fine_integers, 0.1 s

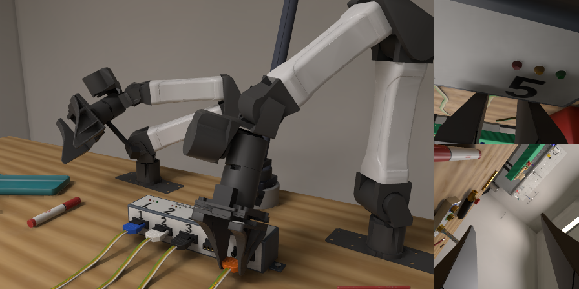R 266 -320 925, 96 10 -27, 9 78 62, 75. L 302 134 828, 44 4 -90, -12 99 -1, 31. Camera 763 440 1163, -78 -57 -25, -59 81 0
26586,-31993,92477,5496,18000,5621,7500,30176,13422,82773,-1650,26764,238,3108

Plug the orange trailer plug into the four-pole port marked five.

26587,-31990,92476,5495,18001,5622,7500,30110,13441,82789,-1659,26685,259,2105
